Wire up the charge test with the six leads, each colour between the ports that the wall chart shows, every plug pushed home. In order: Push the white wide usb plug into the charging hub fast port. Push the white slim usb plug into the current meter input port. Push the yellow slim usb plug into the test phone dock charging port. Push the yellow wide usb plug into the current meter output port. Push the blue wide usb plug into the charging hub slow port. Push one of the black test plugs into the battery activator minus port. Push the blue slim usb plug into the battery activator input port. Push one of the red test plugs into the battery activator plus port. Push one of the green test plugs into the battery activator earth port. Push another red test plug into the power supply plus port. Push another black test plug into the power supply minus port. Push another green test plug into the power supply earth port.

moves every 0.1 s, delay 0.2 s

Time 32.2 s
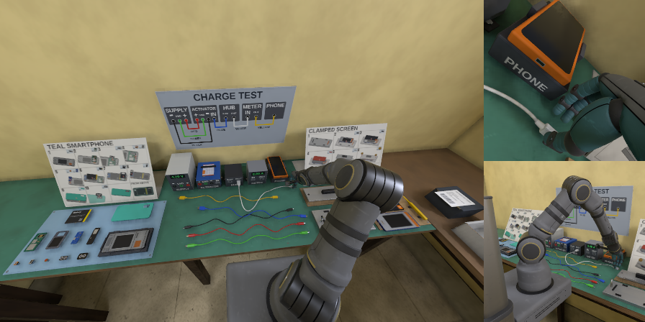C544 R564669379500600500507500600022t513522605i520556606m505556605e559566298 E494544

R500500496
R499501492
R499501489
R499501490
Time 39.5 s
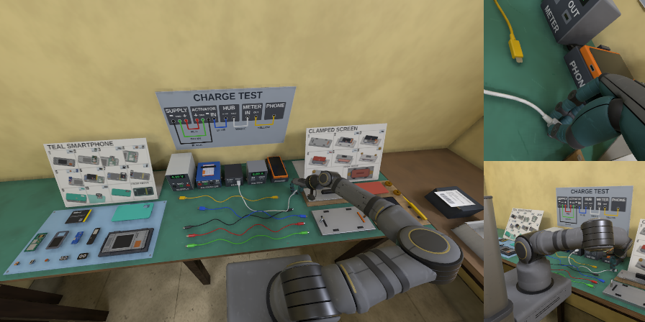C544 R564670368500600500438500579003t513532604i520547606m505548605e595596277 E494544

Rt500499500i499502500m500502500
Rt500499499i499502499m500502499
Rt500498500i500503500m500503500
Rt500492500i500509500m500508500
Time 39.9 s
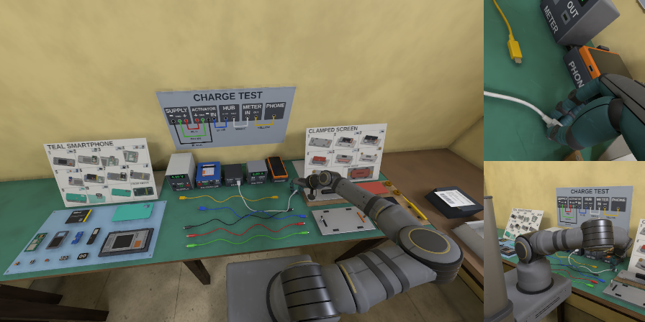C544 R564670368500600500438500579007t512529605i519549606m505550605e595596277 E494544

Ri500508500
Ri500506499
Rt500498500i501502499m500501500
hold
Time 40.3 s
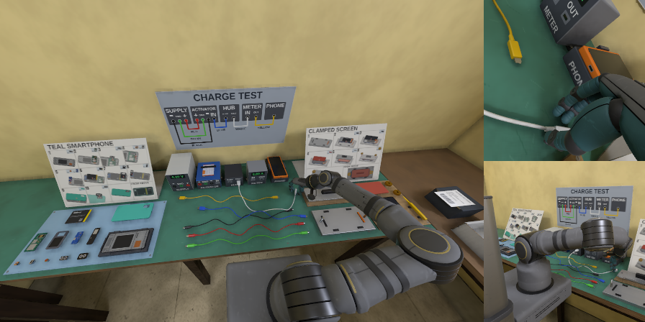C544 R564670368500600500438500579022t512522605i519556606m505557605e595596277 E494544

hold
Rm501500500
R500500500500497500500
R500500501500490500500
R501500503500485500500
R501500503500482501500
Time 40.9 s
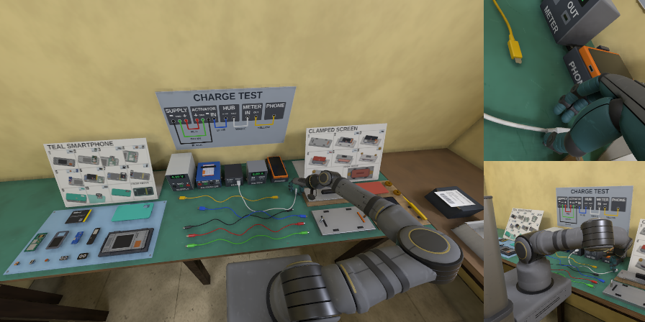C544 R564670368500600500436500577023t512522605i520557605m506557605e596598277 E494544

R501500503500481500500
R500499503500481500500
R500499503500481500500
R501499503500481500500
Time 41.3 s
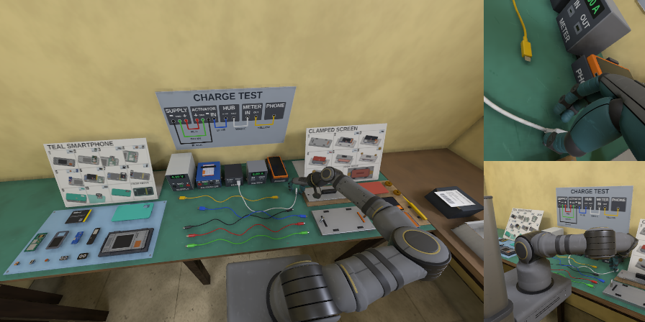C544 R565670369500600500420500560023t512522605i520557605m506557605e596605281 E494544

R501500503500481500500
R501500503500481500500
R500500503500484500500
R498500502
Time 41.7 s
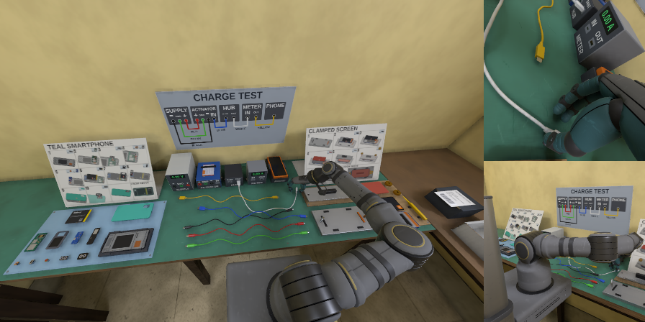C544 R565670370500600500408500539023t512522605i520557605m506557605e595609287 E494544

R496500502
R495499501
R495498502
R495498502e500503501
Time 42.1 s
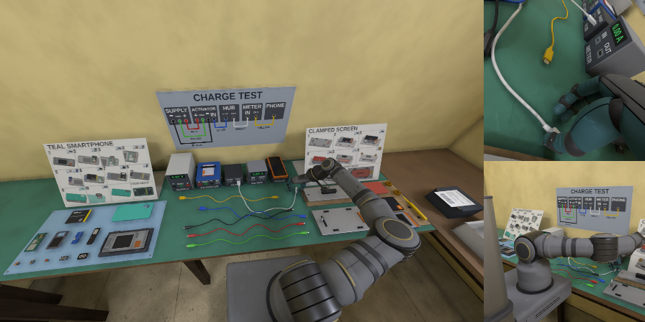C544 R564670370500600500404500528023t512522605i520557605m506557605e594609289 E494544

R495499502
R495499501
R496499501
hold
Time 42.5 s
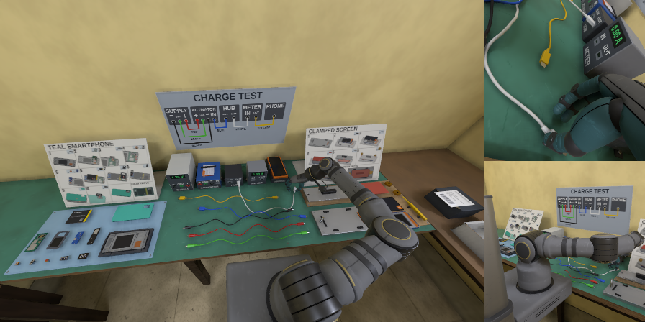C544 R563670371500600500404500528023t512522605i520557605m506557605e593611290 E494544

hold
hold
R502499501500504500500t501502500
R504499502500507500500t501507499i499498500m500497500
R507500503500507500500t501513497i499495499m499494498
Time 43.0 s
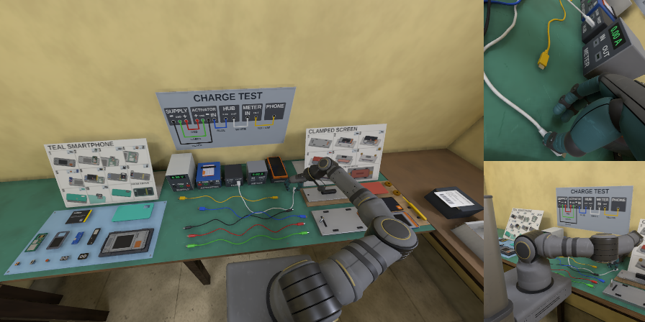C544 R562670371500600500404500529023t512522605i520557605m506557605e594610289 E494544

R509502504t502517495i499492498m499492497
R507504504t500496501i500500501m500501501
R504505503i501503501
R502505501t498487503
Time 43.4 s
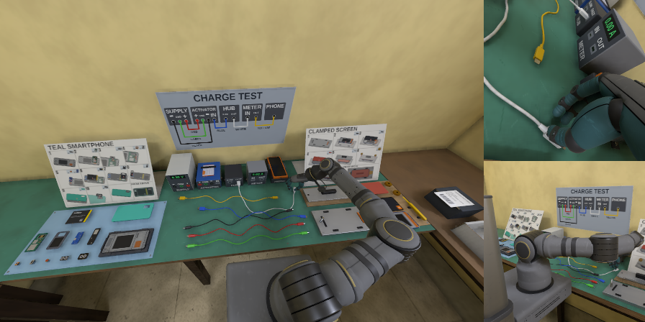C544 R565670372500600500407500536003t514535602i519551604m505551603e594610289 E494544

R502506500t498486503
Rt497485503
Rt497483503
Rt496482503
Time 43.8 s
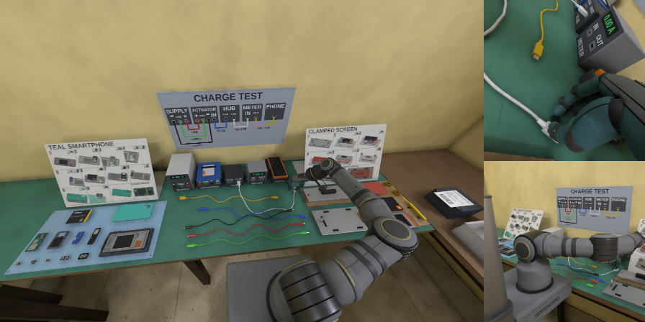C544 R565670373500600500407500536011t515532602i520555605m505555606e594611290 E494544

Rt496481503
Rt498492501
R500501500t500502501
Rt502509499i499498500m500498499
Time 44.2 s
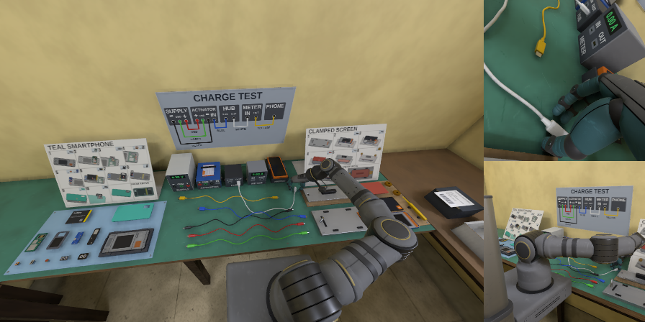C544 R565671373500600500407500535028t511515605i520555605m506555606e594611289 E494544

Rt502516497i499496499m500495498
Rt502508499i499500500m500500499
Rt501504499i500501500m500502500
Rt500500501m500503501
